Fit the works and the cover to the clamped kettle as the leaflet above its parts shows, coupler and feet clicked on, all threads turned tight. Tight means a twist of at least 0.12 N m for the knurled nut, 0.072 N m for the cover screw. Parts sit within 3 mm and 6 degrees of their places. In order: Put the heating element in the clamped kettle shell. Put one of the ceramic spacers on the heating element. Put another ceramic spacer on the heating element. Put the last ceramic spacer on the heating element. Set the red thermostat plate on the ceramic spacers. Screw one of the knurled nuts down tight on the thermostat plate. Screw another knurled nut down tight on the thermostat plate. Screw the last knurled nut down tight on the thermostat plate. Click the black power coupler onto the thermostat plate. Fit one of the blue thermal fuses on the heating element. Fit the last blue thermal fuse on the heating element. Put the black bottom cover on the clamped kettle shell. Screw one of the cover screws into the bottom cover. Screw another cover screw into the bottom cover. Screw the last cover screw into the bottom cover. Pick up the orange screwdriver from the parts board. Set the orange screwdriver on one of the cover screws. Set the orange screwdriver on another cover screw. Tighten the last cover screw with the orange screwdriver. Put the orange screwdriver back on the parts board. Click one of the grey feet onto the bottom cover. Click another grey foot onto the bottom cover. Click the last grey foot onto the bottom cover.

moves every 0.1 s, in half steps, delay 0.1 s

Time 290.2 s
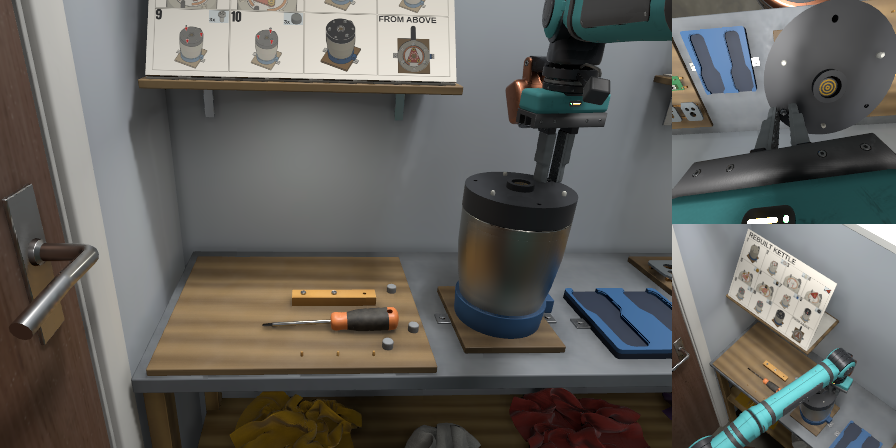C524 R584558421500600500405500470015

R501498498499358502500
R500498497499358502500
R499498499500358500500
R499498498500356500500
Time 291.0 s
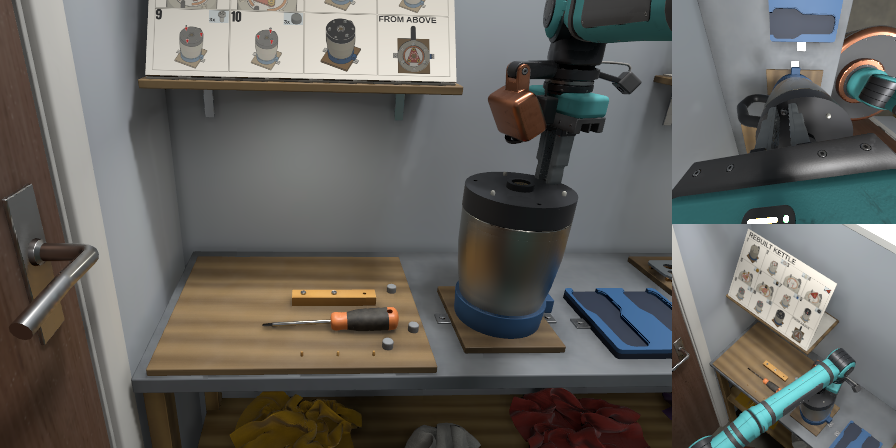C524 R584558421500600500538500407015

R499498497500394500500
R498498499500428500500
R499498499
hold
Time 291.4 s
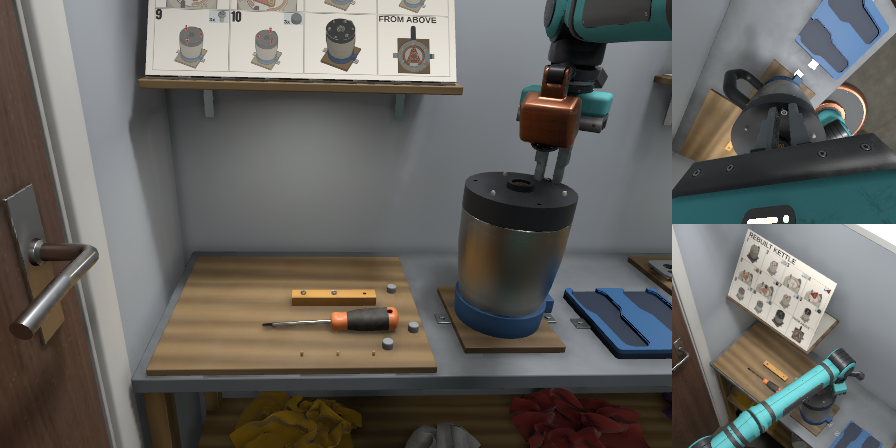C524 R584558421500600500583500444015

hold
R501498497500500500500
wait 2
R499498498500500500485
hold
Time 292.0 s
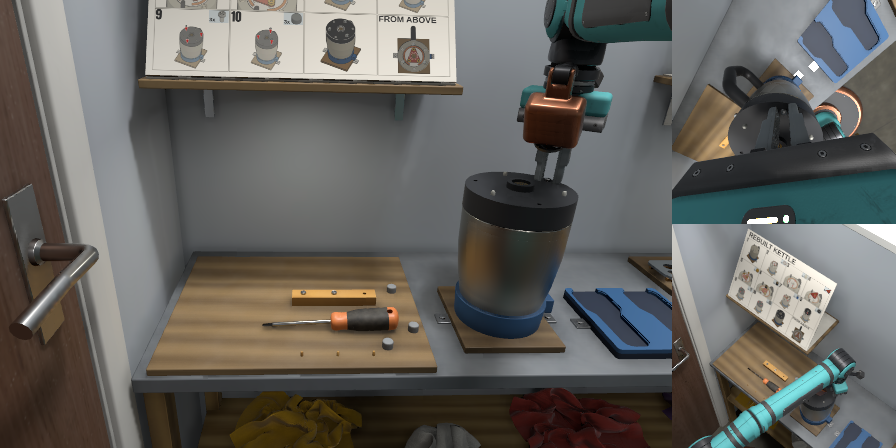C524 R584558421500600500585500447014

hold
hold
R499498498500510500500
R499498498500548500500
R499498498500590500500
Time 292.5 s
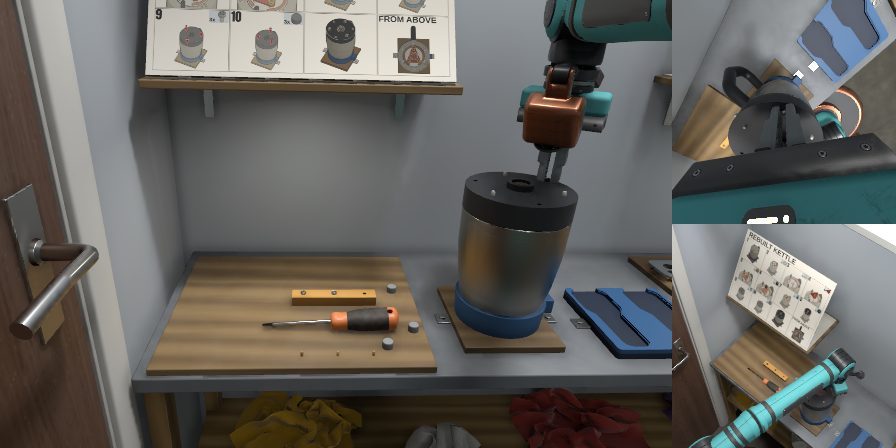C524 R584558421500600500583500444008

R499498498500620500500
R499498499500632500500
R498498499500634500500
R499498497500636500500
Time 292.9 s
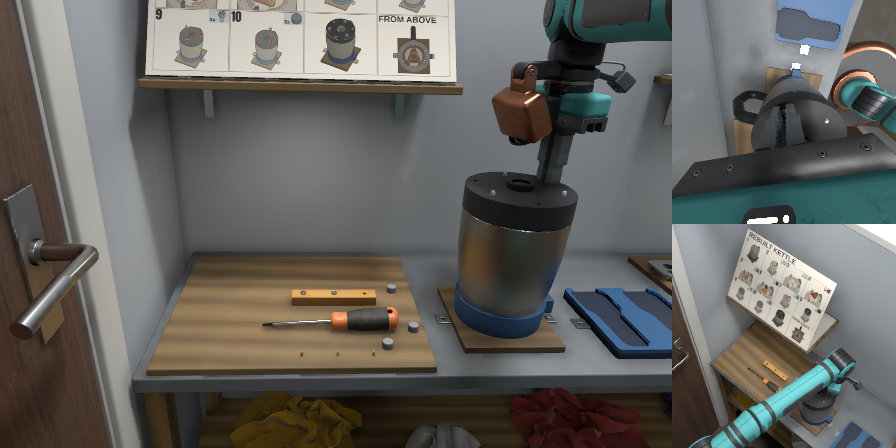C524 R584558421500600500531500405008

R498498498500636500500
R500498498500636500500
R500498498500636500500
R499498498500636500500
